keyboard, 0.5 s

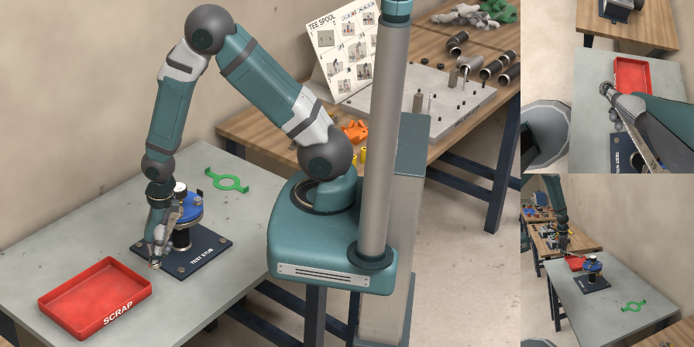R -185 1156 1420, 60 80 7, -79 61 -10, 0, tips 65 95 80, 23 64 92, 5 58 95. Base. Camera 1333, 0 55 83, 100 0 0

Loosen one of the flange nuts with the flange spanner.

> d2 f28 w15 e1
